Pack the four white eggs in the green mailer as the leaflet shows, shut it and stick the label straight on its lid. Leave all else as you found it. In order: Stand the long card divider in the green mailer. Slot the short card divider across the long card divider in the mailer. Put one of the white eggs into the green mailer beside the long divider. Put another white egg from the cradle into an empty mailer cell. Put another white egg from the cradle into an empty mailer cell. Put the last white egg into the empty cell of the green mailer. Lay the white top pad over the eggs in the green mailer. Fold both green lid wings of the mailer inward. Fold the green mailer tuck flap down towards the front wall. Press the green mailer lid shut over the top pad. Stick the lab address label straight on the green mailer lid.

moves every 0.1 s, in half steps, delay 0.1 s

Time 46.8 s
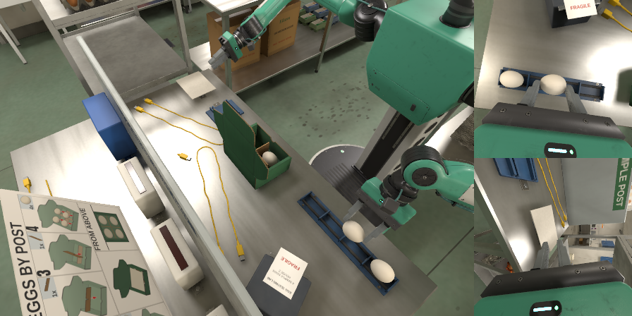C553 R473662483425542448465409476018e572622582 L570660314464590475443500582054e673617287

L430480576506500504500
L426492580510500507500
L425500582510500509500
L426500580510500509500e414498531
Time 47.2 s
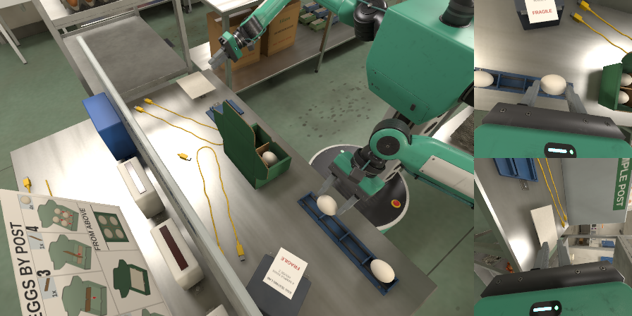C553 R473662483426542448465409476018e572622582 L555656330462590479443495582054e654614291

L426500580510500509500
L424500580512500509500
L423500582512500509500
L424500580512500509500
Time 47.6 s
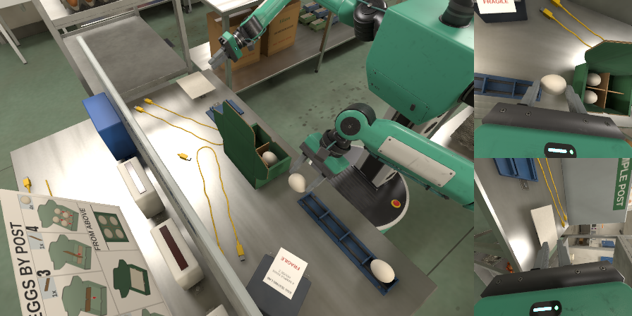C553 R473662483426542448465409476018e572622582 L538656347457589486444486581054e636614298

L426498580510500509500e423504552
L428500580510500509500
L426498580510500509500
L426500578512500509500
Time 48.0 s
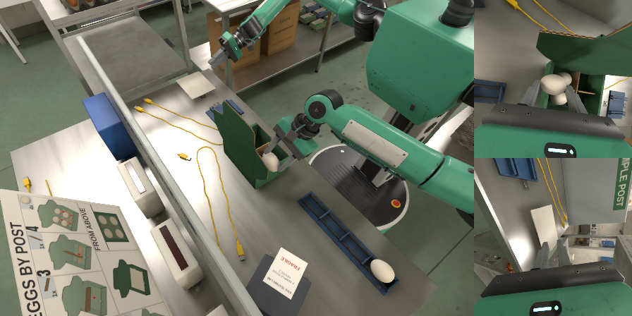C553 R473662483426542448465409476018e572622582 L522657365452588492445477580054e620616309

L428498576510500509500
L434498573510500509500
L449498555508500506500
L468498534
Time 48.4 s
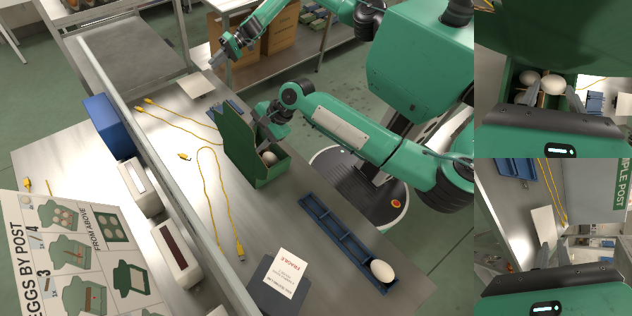C553 R473662483426542448465409476018e572622582 L506657381448585499446468578054e606618321

L485496513
L498496504
L502496498502500502500
L504498498
